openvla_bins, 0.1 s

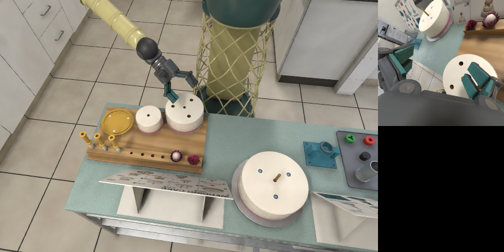R -14 -136 998, 66 73 20, -66 43 62, 112. Camera 991, -1 -54 -84

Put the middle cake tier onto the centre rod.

128 127 129 127 131 128 255
